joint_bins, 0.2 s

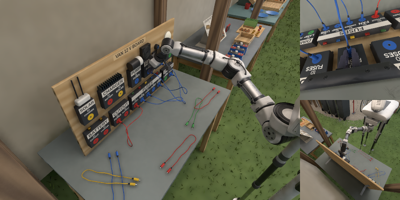R joints 37 107 -84 63 89 -77 27, 966 -40 292, 48 0 -88, -2 100 -1, 11. Torso joints 662. Base. Camera 383 732 946, 45 -58 -68, -80 -60 -1

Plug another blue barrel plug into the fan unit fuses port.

129 129 129 131 130 124 129 0 128 128 128 128
